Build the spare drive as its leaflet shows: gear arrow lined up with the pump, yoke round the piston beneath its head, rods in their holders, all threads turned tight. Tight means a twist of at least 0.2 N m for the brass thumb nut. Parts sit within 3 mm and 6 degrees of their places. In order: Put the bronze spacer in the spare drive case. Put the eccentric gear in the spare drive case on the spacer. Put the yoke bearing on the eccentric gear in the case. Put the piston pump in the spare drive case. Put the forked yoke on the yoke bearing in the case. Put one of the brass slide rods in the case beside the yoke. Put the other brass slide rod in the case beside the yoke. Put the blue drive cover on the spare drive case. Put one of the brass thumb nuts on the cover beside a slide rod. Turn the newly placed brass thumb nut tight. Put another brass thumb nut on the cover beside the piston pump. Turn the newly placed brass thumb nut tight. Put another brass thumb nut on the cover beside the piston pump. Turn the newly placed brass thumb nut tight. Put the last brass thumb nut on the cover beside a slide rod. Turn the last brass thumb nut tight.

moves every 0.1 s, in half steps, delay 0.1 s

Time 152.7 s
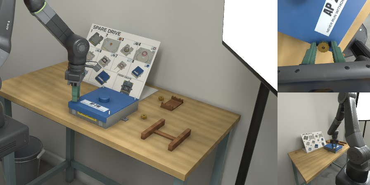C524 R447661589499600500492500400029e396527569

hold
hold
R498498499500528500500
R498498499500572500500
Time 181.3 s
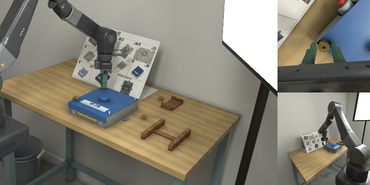C524 R472660628500600499541499409034e412541590

R498500499500486500500
hold
R498498499501500498466
hold
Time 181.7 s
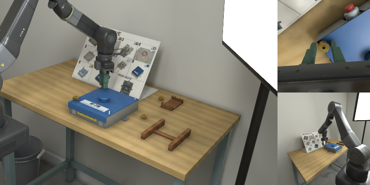C524 R472660628500600500546500411034e412541590

hold
R497498500
hold
hold
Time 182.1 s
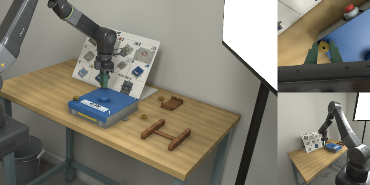C524 R472660627501600500546500411026e412541590

R497498500500518500500
R497498500500560500500
R497498500500596500500
R497498500500610500500
